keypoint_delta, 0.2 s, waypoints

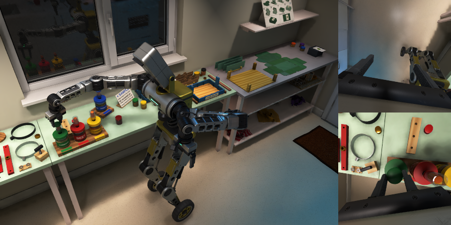R -690 1093 1267, -21 97 15, 61 1 80, 41. L 84 972 879, 0 100 0, -60 0 80, 110. Base. Camera 1307, 1 62 79, 100 -1 0

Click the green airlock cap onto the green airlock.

R499497500508500508496500492 L500500500 B500500500
